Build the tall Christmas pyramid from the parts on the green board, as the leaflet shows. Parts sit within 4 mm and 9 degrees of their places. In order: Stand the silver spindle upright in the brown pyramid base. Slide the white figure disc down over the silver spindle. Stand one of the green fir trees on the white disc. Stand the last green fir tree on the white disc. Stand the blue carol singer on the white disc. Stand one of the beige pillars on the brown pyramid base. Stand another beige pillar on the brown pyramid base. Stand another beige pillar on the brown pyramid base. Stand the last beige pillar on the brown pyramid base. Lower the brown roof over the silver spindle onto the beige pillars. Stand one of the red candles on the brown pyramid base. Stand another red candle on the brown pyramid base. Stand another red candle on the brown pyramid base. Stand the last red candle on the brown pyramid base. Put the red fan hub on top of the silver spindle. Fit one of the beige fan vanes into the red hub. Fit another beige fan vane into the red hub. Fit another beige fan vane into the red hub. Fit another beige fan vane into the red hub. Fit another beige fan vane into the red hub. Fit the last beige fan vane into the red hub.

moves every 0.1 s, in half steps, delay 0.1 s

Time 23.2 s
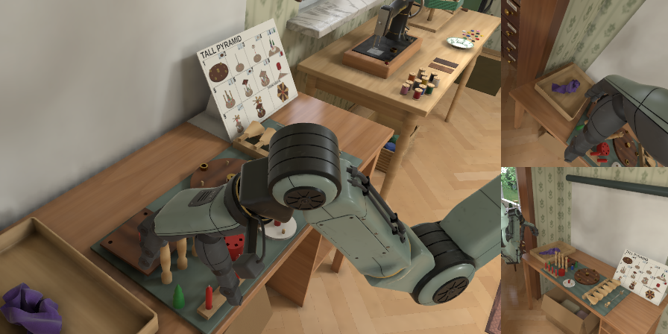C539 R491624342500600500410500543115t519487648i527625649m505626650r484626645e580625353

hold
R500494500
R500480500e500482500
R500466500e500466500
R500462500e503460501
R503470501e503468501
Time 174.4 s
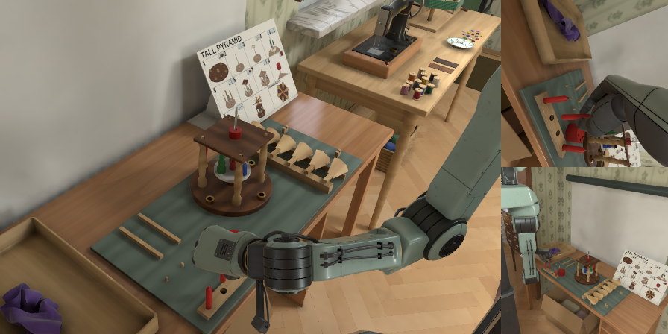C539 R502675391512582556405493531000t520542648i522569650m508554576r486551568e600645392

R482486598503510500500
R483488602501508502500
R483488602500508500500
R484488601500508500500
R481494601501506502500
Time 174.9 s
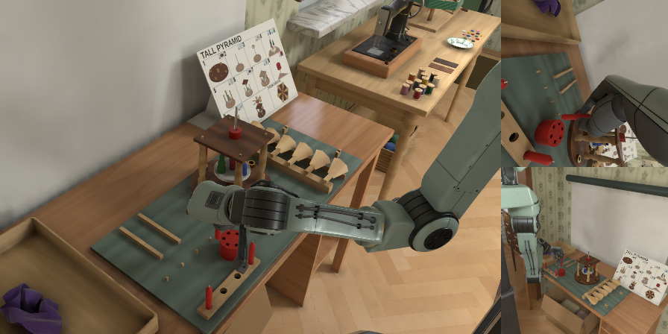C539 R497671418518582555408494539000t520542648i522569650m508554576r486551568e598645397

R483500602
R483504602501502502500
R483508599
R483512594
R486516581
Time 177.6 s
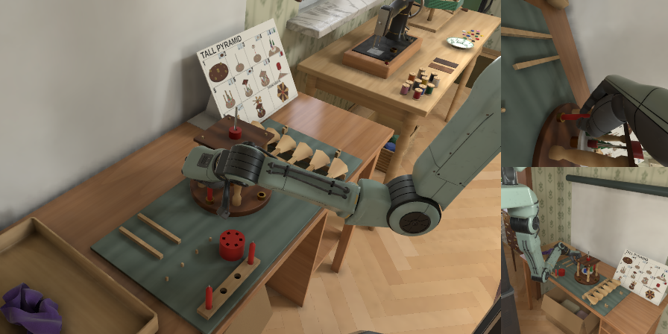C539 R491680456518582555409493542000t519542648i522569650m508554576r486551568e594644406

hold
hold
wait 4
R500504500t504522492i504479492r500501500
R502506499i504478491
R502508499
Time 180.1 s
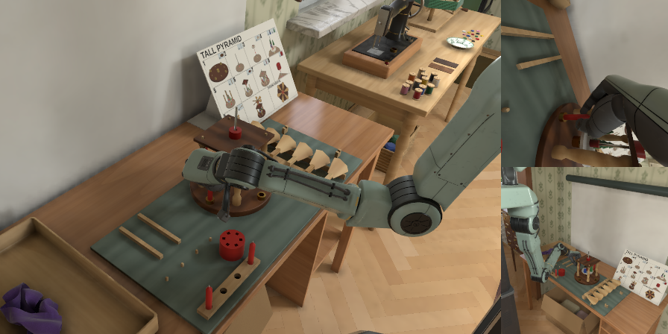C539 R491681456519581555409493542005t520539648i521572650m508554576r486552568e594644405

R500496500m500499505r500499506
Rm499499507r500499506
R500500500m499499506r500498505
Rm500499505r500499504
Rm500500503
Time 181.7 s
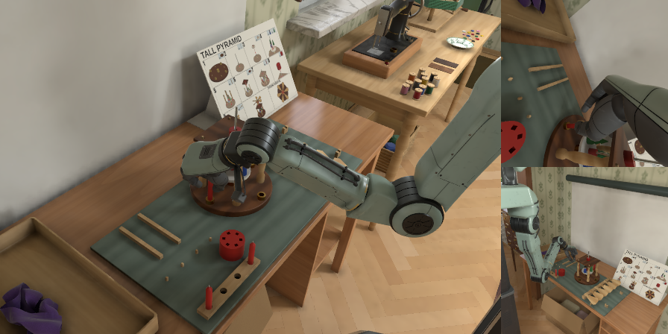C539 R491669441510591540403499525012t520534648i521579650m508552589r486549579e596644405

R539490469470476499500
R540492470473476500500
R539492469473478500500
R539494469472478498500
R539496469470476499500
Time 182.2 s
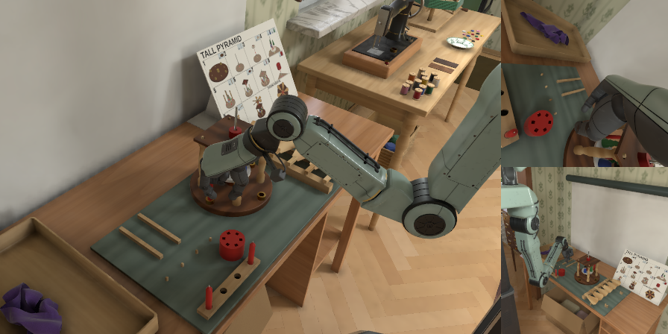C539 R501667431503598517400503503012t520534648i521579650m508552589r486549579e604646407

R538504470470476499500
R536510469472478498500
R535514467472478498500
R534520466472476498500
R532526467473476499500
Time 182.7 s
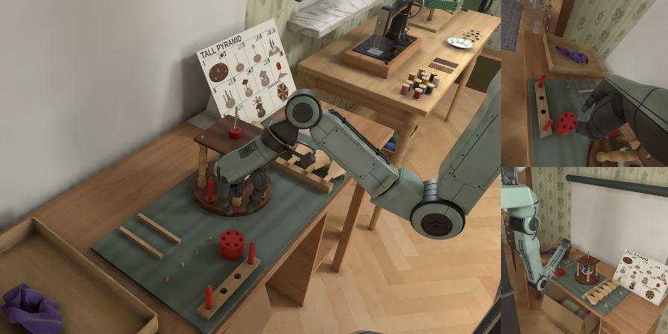C539 R511668421503600492402501480012t520534648i521579650m508552589r486549579e610647407

R529528469473480499500
R520530477483488499500
R509528486493494498500
R503518492497498500500
hold
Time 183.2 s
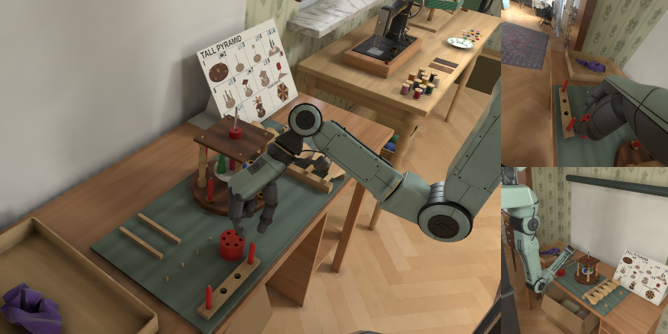C539 R517675413506597475406497465012t520534648i521579650m508552589r486549579e614647406

hold
hold
hold
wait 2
R502510499
R503522495
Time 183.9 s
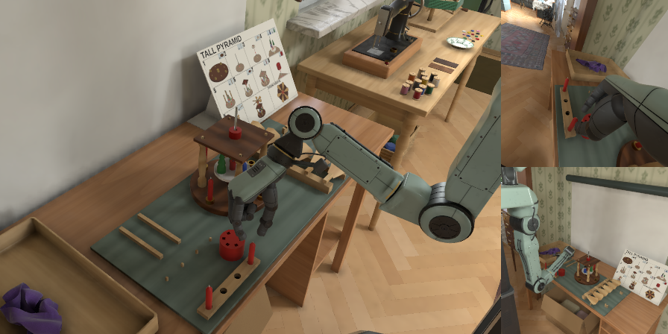C539 R517676413505597474406496465012t520534648i521579650m508552589r486549579e614647406

R505532490
R505536490t500501500i500497500
R502532493t500502500i500496499
R500522494t500507499i501492498m500500498r500500498
R502514496t499502500i500497500m500500501r500500501
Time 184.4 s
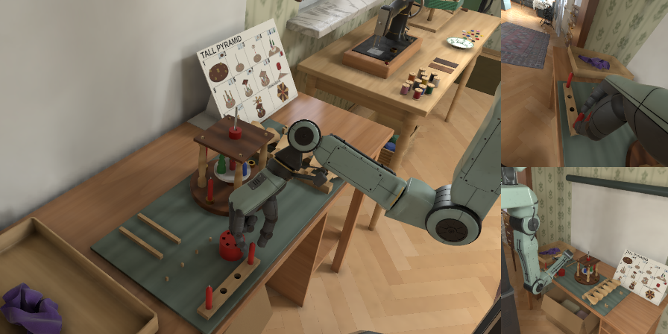C539 R518684411506597474406496465010t520535648i521577650m508552589r486549579e617647404

Rt500503501i500498501m500500501
R500502500t500502501i500499501
Rt500504500i500495500
Rt500506500i501494500
R500500500t500506500i501495500
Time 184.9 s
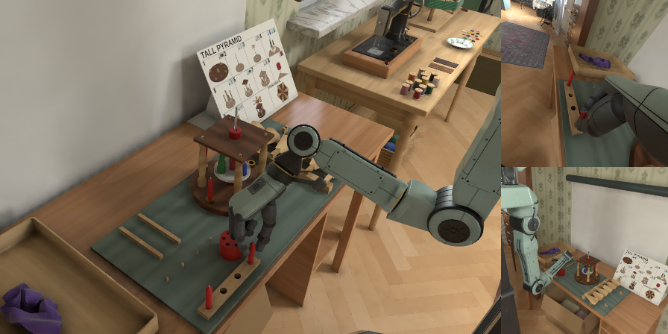C539 R518686411505597474406496465003t520540649i521572650m508552590r486549580e618647404

Rt501507498i501494498m500500499r500500499
Rt501514495i502487495m500500496r500500496
Rt502519492i503481492
Rm500500496r500500496
Rt502520493i503481493m500500496r500500497
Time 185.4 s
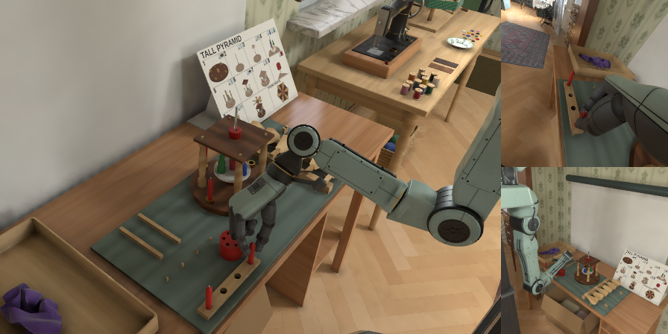C539 R518686411505597475406496465000t519543649i521569650m508553587r486549577e618647404

Rm500500496r500500497
Rm500500496r500500497
Rm500500496r500501497
R500498500
R500482500t503519494m500500497r500501497
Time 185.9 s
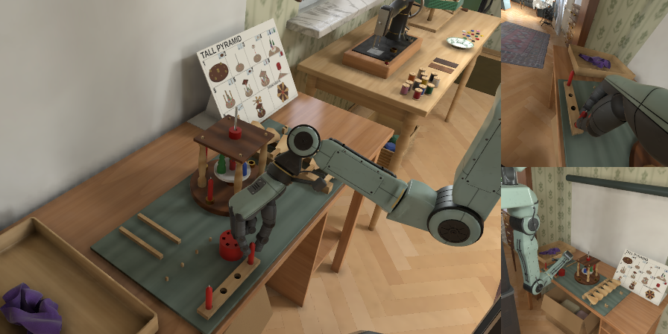C539 R518686411505597474406496465000t519543648i521569650m508553581r486549572e618647404

R501462502m500500497r500501497
R507448515500504500500
R519444534500510500500m500501498r500501498
R534456561500520500500
R545472583502526499500
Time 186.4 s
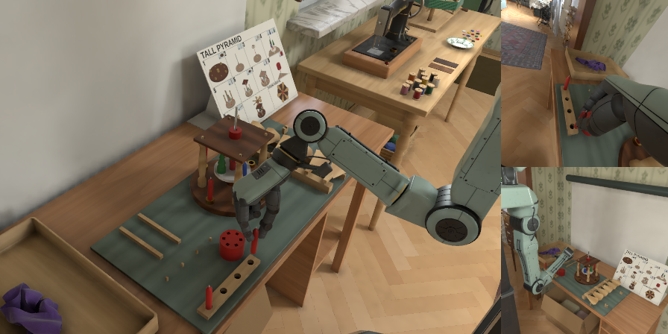C539 R520676414504597475405496469000t519543648i521569650m508553577r486551568e618647404

R551480593500528497500
R553482595499528498500
R551482596500528500500
R551482596502530499500
R553482595500530497500
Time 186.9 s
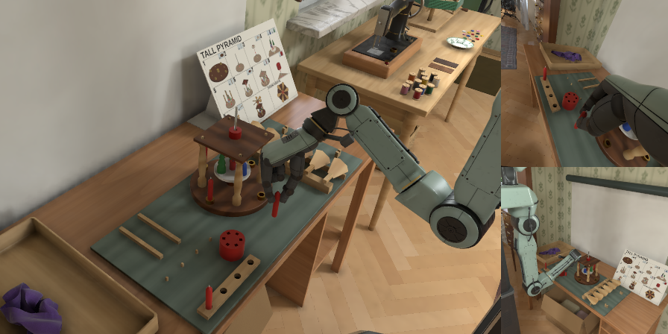C539 R533669438497596474400495494000t519543648i521569650m508554576r486551568e621648403

R551482596500530497500
R548484598503530497500
R541490602503530497500
R524504604500530497500t504519494r500501500
R505516607500530497500
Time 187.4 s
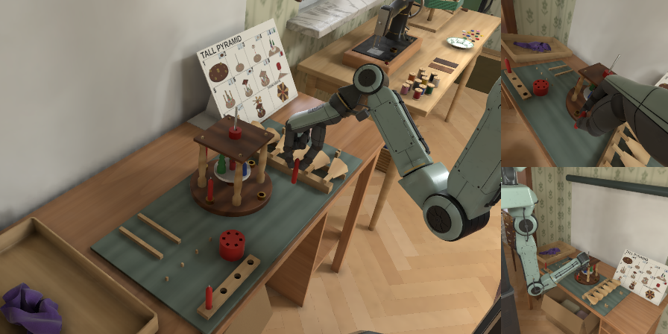C539 R546665465490596475403496523000t519543648i521569650m508554576r486551568e618647407

R477522599502528499500
R453524589502522499500
R427522571503516500500
R408518556503510500500
R406516544
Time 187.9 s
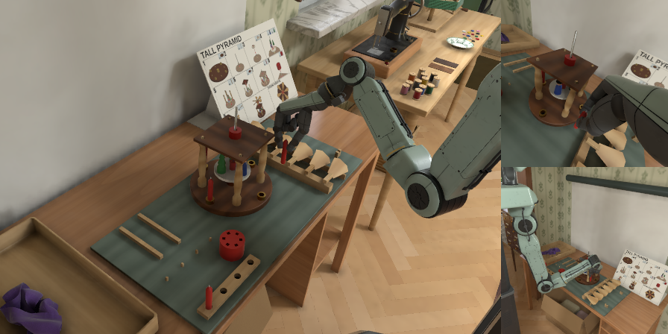C539 R538670489486596477410497544000t519543649i521569650m508554576r486552568e611645421

R415516539503504500500
R446522526
R475528511
R493520501
hold
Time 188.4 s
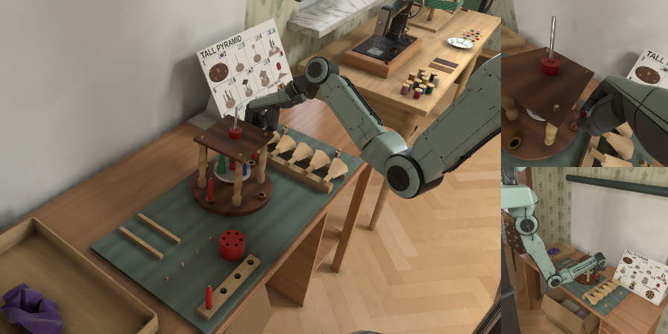C539 R520676498486597478411498546000t519543649i521569650m508554576r486552568e603642431

hold
hold
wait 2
R500500500
hold
hold
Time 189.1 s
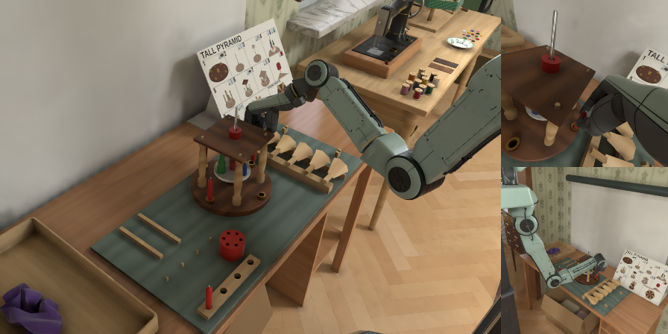C539 R520676498485597479411497546000t519543649i521569650m508554576r486552568e603642430

R497502500501500502500
R494506500
R496508498
R497506500
R498508501
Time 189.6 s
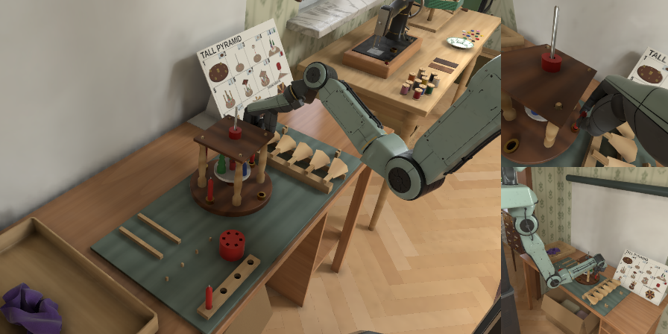C539 R519678498485597479411496546000t519543649i521569650m508554576r486552568e603642430

R500508503
R500506503
R498504501501500502500
R498504501
hold
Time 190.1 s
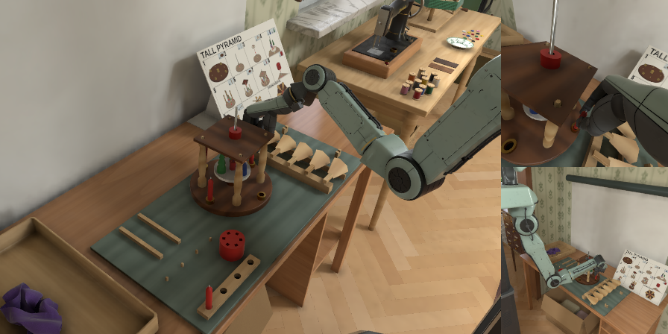C539 R519679498484597480411495546000t520543649i521569650m508554576r486552568e603642430

R500504500
hold
hold
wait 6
R499506498t504523492i504477491
R499510498t505524491i505476490
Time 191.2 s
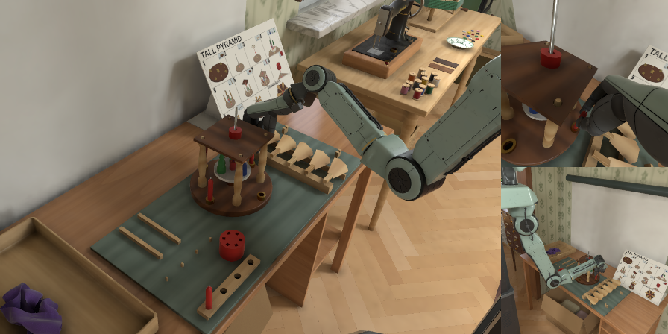C539 R519680498484597480412495546000t520543649i521569650m508554576r486552568e603642430

R502512499
R502512499i502475489
R500512497i494474488
R499510498498500501500t502511496i494490496
Rt503504499i496495498m500500499r500500499
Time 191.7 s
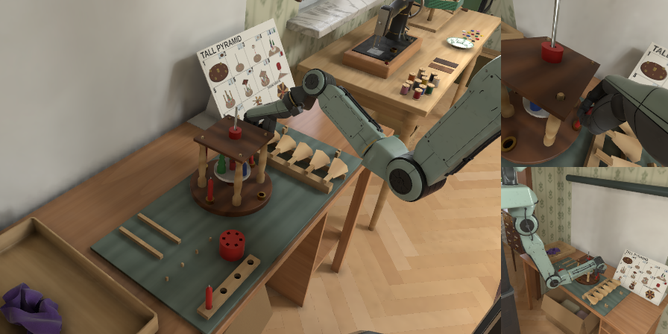C539 R519683498484597479411495546000t516553645i525561648m508554576r486552568e603643429

Rt506503500i500496499
hold
R500500500i500495498
Rt506507498i501492497
Rt506510497i501489496r500500501
Rt507513496i502487495
Rt507515494i502485493
Rt507513496i502487495
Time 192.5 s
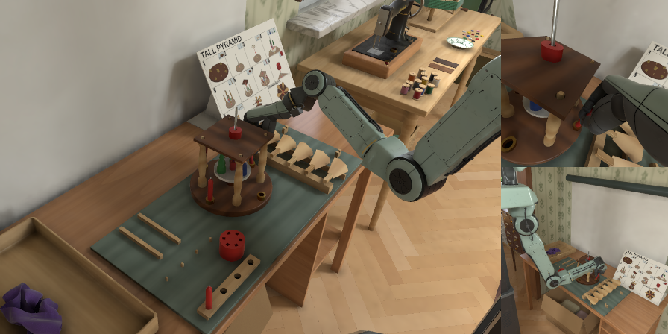C539 R519683498484596479412495546000t514551646i523561649m508554575r486552567e603643429

Rt507509497i502491496m500500502r500499501
R500502500t507497501i500504500m500500505r500498505
Rt506486502i498515501m500500508r500497511
Rt505483502i497517501m500498510
R500496500m500497506
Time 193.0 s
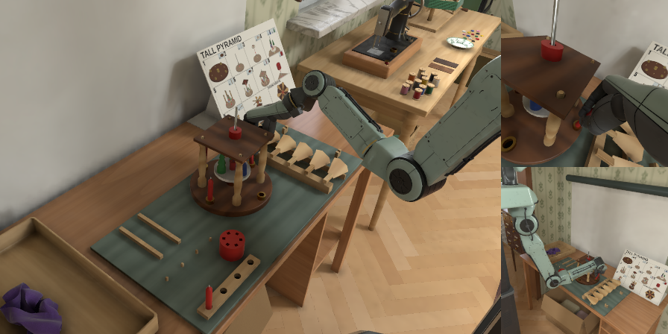C539 R519683498484596479412495546000t517547647i523565649m508554580r487550573e604643429

R501490502i498507501m500499506r500500503
R501486502i499502501
R501484502
R501488502i500499500
hold
